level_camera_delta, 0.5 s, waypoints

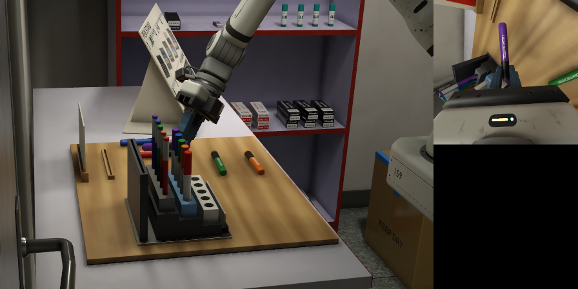R -52 532 1396, -39 81 -44, 50 59 63, 15. Base. Camera 630, 2 36 93, 100 -4 0

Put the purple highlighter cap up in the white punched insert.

R515461458453548490485 B500500500
